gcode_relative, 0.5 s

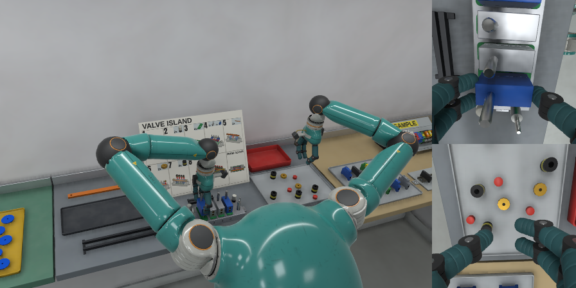R 435 -335 156, 0 0 -100, 100 1 0, 22, tips 0 -20 145, 12 19 146, -12 19 147. L 385 102 80, 0 1 -100, -100 0 0, 51, tips 0 34 145, 12 -34 146, -12 -34 146. Base. Camera -485 438 982, 76 -32 -57, -35 -94 7

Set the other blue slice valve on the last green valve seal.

T1 G91 G1 X0.0 Y0.0 Z0.0 A0.0 B0.0 C0.0 S22.5
T2 G91 G1 X-0.6 Y-0.2 Z-12.5 A-0.5 B0.0 C0.0 S36.1
